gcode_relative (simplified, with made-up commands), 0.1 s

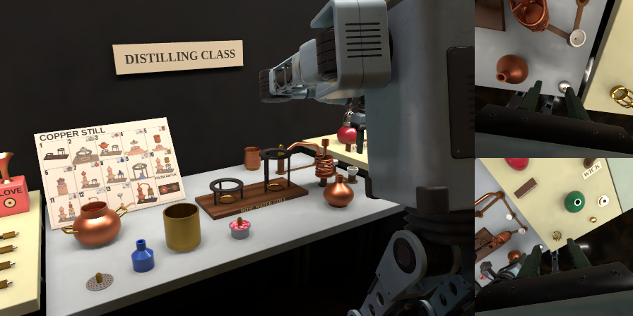R 483 -203 1127, 0 0 -100, 0 -100 0, 50. L 341 12 903, -1 0 -100, 26 -96 -1, 46. Base. Camera -722 577 1257, 94 -12 -31, -14 -99 -4

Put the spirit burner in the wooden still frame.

T2 G91 G1 X-10.2 Y-13.1 Z-15.9 A-0.2 B-0.4 C0.6 S45.9
